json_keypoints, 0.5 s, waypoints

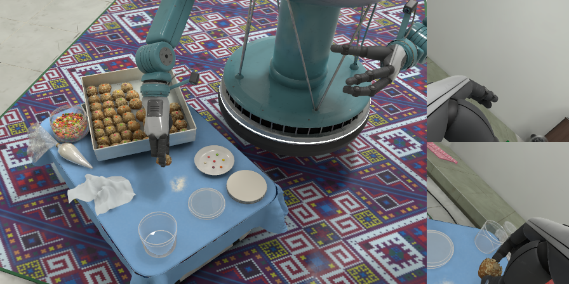R 486 -243 111, 16 11 -98, 97 19 18, 12, tips 15 29 124, 16 67 125, 6 43 68. L 371 97 358, 31 -95 2, -95 -31 -1, 96, tips 15 12 123, 21 -106 124, 4 -106 125. Camera 1102 39 851, -67 -18 -72, -28 96 2
{"right": {"points": [467.1, -257.0, 228.7, 470.6, -246.5, 108.2, 501.1, -240.4, 113.7], "thumb": [15.1, 28.9, 123.9], "index": [15.6, 67.5, 125.5], "middle": [6.3, 43.3, 68.2]}, "left": {"points": [333.7, 211.0, 355.7, 315.7, 79.0, 357.0, 426.0, 114.9, 358.3], "thumb": [15.1, 11.9, 123.1], "index": [21.2, -105.6, 124.3], "middle": [4.1, -106.2, 125.3]}}

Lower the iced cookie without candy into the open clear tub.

{"right": {"points": [607.3, -210.3, 227.2, 603.5, -201.7, 106.7, 630.9, -200.0, 109.2], "thumb": [15.1, 31.4, 123.3], "index": [15.1, 64.3, 124.3], "middle": [6.3, 43.5, 67.7]}, "left": {"points": [333.7, 211.0, 355.7, 315.7, 79.0, 357.1, 426.0, 114.9, 358.4]}}
